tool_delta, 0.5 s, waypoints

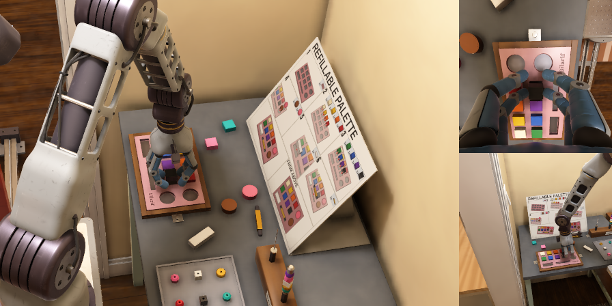R -45 1351 1143, 3 99 -13, -98 1 -20, 21, tips 19 -18 146, 18 19 147, -18 20 147, -18 -20 147. Base. Camera 1401, 5 74 67, 100 -6 0

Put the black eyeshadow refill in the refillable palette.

R499499505500500499501t500500500i500500500m500494498r500506498 B500500500
